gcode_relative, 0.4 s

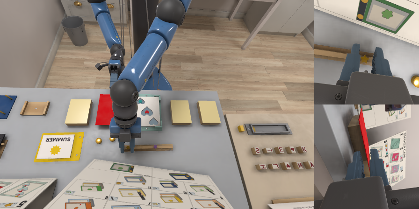R 476 -142 888, 100 0 0, 0 0 100, 14. L 743 -69 901, 47 0 -88, -1 -100 0, 23. Base. Camera 869 -24 1459, -47 11 -87, 4 99 10

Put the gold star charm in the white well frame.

T2 G91 G1 X-0.1 Y-0.9 Z-10.5 A-0.4 B-0.2 C0.5 S22.9
